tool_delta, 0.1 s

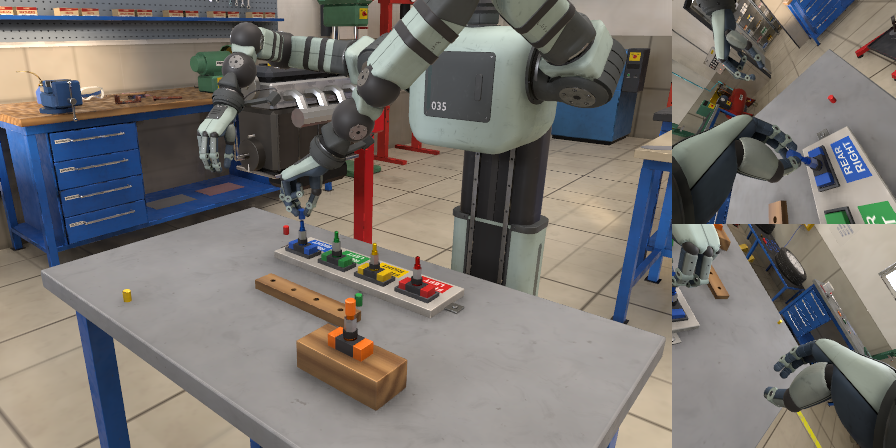R -230 257 1071, 1 100 0, -46 0 -89, 22, tips 12 22 104, 20 56 105, 5 57 105, -8 34 55. L -63 313 950, -3 100 3, 92 4 -38, 5, tips 13 -31 104, 20 -48 105, 6 -47 104, -8 -36 47. Base. Camera 411, 0 34 94, 100 0 0

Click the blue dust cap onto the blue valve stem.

R500500500t500499500i500500500m500500500r500500500 L499500505500500500495t501491497i499506498m500504498r500500500 B500500500
